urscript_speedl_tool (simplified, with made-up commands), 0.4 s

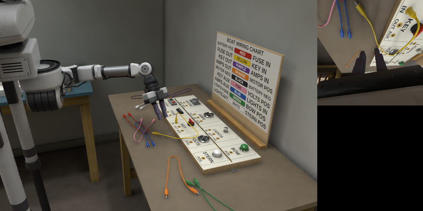R 10 580 1096, 30 88 -37, 76 1 64, 23. Base. Camera 700, 0 43 90, 100 1 0

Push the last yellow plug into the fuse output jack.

speedl(in_tool([0.048, 0.006, 0.036, -0.07, 1.00, -0.33]), a=5)
rq_move(202)
set_base([0.000, 0.000, 0.000])
